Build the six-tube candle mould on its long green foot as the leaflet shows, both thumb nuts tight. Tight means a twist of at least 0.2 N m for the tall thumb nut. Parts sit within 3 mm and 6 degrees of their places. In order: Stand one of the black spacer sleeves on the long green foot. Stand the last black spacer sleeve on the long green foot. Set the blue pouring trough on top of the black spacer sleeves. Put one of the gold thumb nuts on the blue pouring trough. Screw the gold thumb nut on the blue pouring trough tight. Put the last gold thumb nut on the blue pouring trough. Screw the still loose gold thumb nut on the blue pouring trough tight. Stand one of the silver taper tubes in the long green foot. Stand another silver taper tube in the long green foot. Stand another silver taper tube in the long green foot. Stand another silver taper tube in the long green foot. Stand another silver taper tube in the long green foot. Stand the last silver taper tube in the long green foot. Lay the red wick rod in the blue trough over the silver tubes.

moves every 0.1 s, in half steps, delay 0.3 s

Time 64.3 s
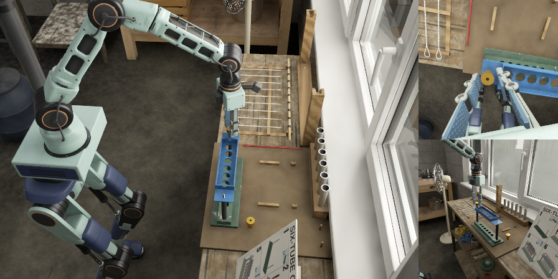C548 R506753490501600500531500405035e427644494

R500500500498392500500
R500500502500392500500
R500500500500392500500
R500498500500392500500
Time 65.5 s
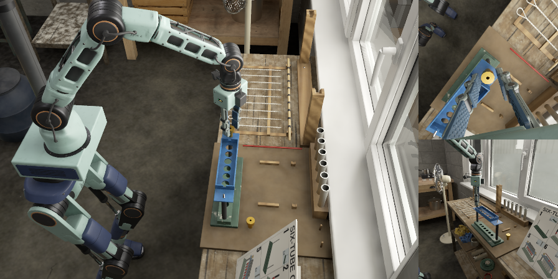C548 R506754490500600500551500586035e428643478

R500500500500392500500
R498500500500394500500
R498500500500392498500
R500500500500392498500
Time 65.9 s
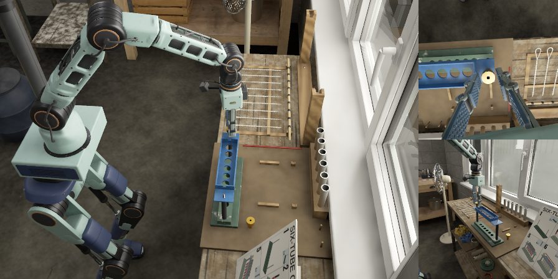C548 R506754490500600500471500596035e429644472

R500500500498392500500e505512466
R500500500498394500500
R502500500500394500500
R500500500500392500500
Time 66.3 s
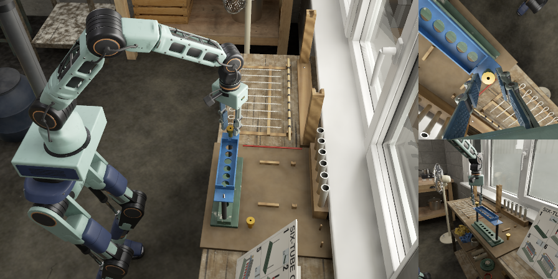C548 R506754490501600500410501543035e430645466

R500502500500392500500
R500500500500392500500
R500500500500392500500
R500500500500392500500
